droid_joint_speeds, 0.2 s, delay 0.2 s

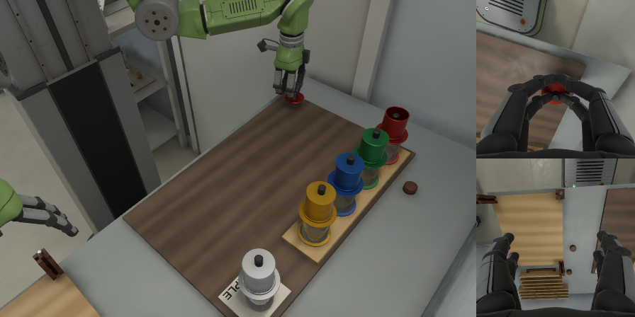R joints 22 -41 66 91 115 154 2, 343 -304 214, 0 0 -100, 0 100 0, 126, tips 18 -74 147, 18 74 147, -18 74 147, -18 -74 147. L joints 49 -23 29 90 140 118 17, 273 422 61, 0 0 -100, -28 96 0, 0, tips 19 9 145, 18 -6 144, -18 -12 146, -18 14 146. Torso joints 847. Base. Camera 786 -260 702, -50 46 -73, 72 70 -5

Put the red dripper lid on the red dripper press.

[0.00, 0.00, 0.00, 0.00, 0.00, 0.00, 0.00, 0.00, 0.000, 0.000, 0.000, 0.000, 0.000, 0.000, 0.000, 0.000, 0.000, 0.000, 0.000, 0.000, -0.41, 0.35, 0.20, -0.26, -0.31, 0.48, 0.10, 1.00, 0.000, 0.000, 0.000, 0.000, 0.000, 0.000, 0.000, 0.000, 0.000, 0.000, 0.000, 0.000, 0.000, 0.000, 0.000, 0.00]
